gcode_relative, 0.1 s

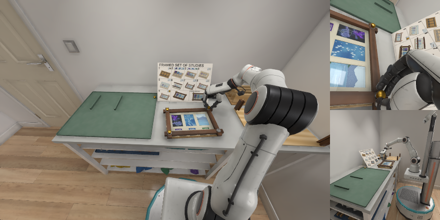R 637 -60 70, -3 -1 -100, 31 95 -2, 13, tips 21 46 176, 33 80 178, 9 79 178, -14 58 85, -30 57 76. Base. Camera 22 167 609, 70 10 -71, 15 -99 0

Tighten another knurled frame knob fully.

G91 G1 X0.0 Y0.0 Z0.0 A-0.2 B0.1 C-9.2 S0.0
M100 (ring) -0.4 0.3 -1.2
M100 (little) -0.3 0.4 -0.9
